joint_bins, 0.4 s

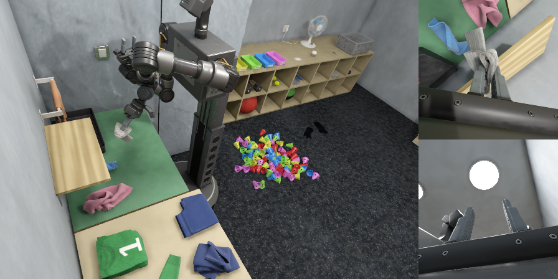R joints 1 -7 10 136 -30 43 89, 340 -195 1443, 0 24 97, 99 16 -4, 50. L joints 111 -15 -131 119 -71 -29 -11, 501 61 1126, 64 11 -76, 61 54 58, 12. Torso joints 936. Base. Camera 844 1030 2058, -50 -52 -69, -80 58 15

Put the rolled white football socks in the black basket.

128 128 128 128 128 128 128 115 128 128 128 128 128 128 126 17 128 128 128 79
